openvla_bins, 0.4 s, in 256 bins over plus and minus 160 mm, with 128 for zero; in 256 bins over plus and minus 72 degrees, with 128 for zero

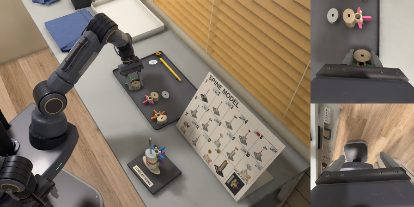R -336 314 968, 0 65 76, -53 65 -55, 110. L -94 -89 1627, 24 90 37, -88 36 -30, 49. Base. Camera 1981, -1 -65 -76

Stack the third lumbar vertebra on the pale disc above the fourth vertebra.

128 128 128 128 128 128 255 128 125 124 128 128 128 100 128 128 128
